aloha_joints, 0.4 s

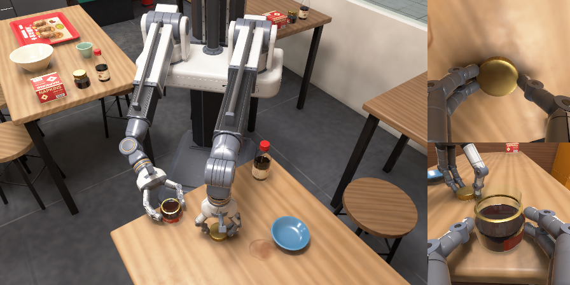R joints -2 66 100 93 -45 -19, 684 19 28, 64 72 -26, 75 -67 0, 61, tips 0 -39 145, 12 40 147, -12 39 147. L joints 0 87 248 0 -87 105, 719 172 21, 0 0 -100, 26 -97 0, 48, tips 0 32 145, 12 -33 147, -12 -33 147. Torso joints 538. Camera 1202 253 833, -71 -14 -69, -20 98 1
[0.002, 1.517, 0.248, -0.002, -1.512, 1.829, 0.38, 0.000, 0.032, 0.145, 0.012, -0.033, 0.147, -0.012, -0.033, 0.147, -0.028, 1.155, 0.100, 1.620, -0.779, -0.338, 0.49, 0.000, -0.039, 0.145, 0.012, 0.040, 0.147, -0.012, 0.039, 0.147, 0.538]

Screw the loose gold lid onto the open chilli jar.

[0.000, 1.533, 0.246, -0.002, -1.527, 1.831, 0.26, 0.000, 0.018, 0.142, 0.012, -0.021, 0.145, -0.012, -0.022, 0.145, -0.027, 1.155, 0.100, 1.620, -0.780, -0.338, 0.35, 0.000, -0.023, 0.142, 0.012, 0.028, 0.145, -0.012, 0.024, 0.145, 0.538]
